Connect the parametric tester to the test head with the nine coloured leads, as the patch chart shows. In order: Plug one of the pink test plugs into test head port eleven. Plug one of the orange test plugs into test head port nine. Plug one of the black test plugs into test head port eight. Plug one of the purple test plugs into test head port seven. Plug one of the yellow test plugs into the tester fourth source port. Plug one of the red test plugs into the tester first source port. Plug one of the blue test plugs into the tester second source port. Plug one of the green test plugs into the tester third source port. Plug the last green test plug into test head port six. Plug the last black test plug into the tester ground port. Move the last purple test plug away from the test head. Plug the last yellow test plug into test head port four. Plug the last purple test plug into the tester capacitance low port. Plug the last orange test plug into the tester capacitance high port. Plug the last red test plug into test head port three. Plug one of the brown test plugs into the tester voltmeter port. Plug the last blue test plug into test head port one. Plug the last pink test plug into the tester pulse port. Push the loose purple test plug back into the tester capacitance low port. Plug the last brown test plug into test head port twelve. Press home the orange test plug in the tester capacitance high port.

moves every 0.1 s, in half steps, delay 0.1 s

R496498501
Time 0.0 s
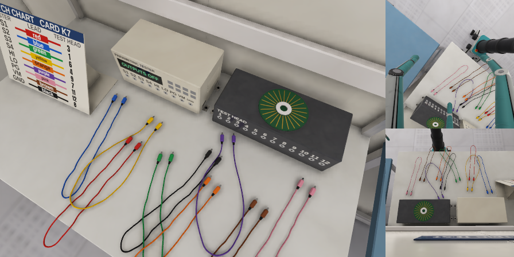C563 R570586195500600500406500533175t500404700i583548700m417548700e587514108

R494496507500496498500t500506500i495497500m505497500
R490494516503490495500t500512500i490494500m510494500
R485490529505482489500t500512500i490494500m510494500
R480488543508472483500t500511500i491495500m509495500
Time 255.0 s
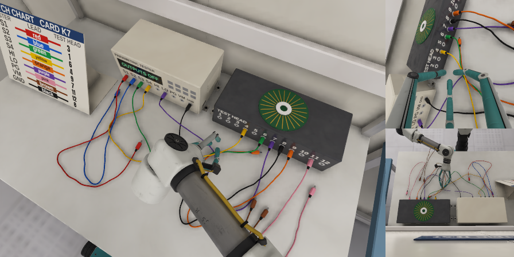C563 R519658312550569552451572451021t500483699i514509700m485508699e533584205

R588534459
R567534478
R539524491498502500500
hold
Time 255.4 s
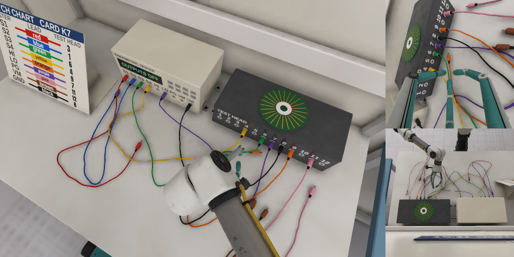C563 R534663304550572547446569452021t500483699i514509700m485508699e536589192

R504502499
hold
hold
R501514504500502498500t500501500i499499500m501499500
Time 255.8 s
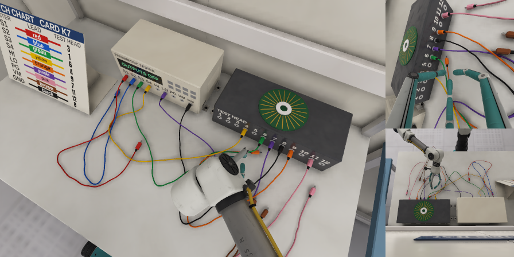C563 R537665303551572547446569452021t500483699i514509700m485508699e536591191

R506530512501504496500t500504499i495497498m505497499
R509546516501504496500t500501500i499499500m501499500
R512552521503506497500t500503499i496497499m504498499
R513542524t500499501i502501501m498501501e499512531
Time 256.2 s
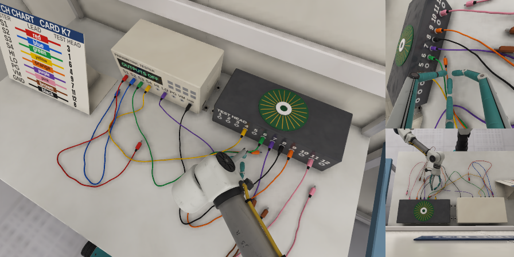C563 R538670305553572546446570453015t500485699i512507699m488507699e536592194

R514530528
R516516530
R518508531
R517502533
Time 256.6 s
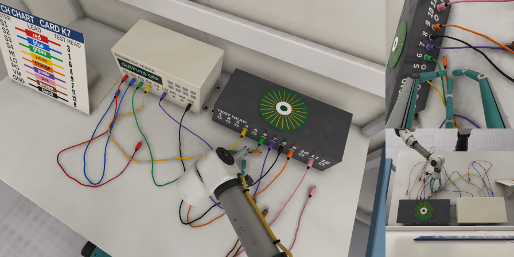C563 R541675310554571546446571454017t500485700i513507699m487507700e536593199

R518500531t500499500
R515504526
R509510516t500502500i498499500m503499500
R504510509t500504500i496498500m505497500
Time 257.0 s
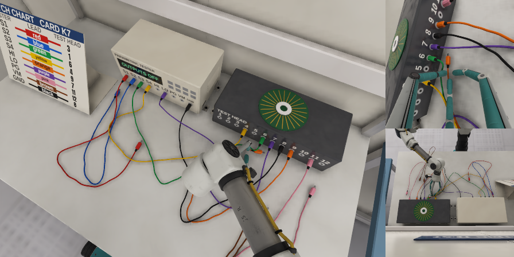C563 R544676314554571546446571454017t500486699i513507699m487508700e535594203

R500508502
R496504499t500504500i496498500m504498500
R495504497t500504500i496498500m505498500
Ri496499500m504498500
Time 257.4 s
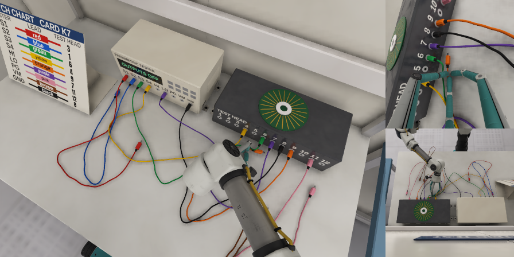C563 R544678315554571546446571454005t500491699i508504699m492504699e535594204

Rt500504500i496499500m504498500
Rt500504500i496499500m505498500
Rt500505500i496499500
Rt500506500i495498500m506498500
Rt500507499m506498499
Rt500508499i494498500
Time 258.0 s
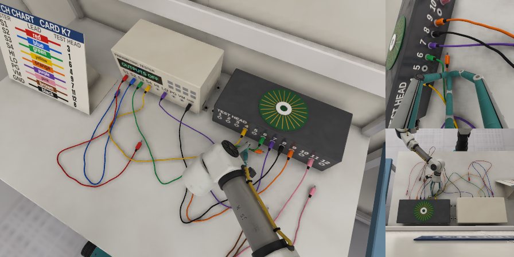C563 R544678315554570546446571454000t500494701i506502700m495502701e535595204

Rt500506498i496499498
Rt500510496i490495496m511495495
Rt500514494i486493493m516492493
hold
Ri486493494
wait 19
R497502495
R492502490
R486500480
R478500472e501498488
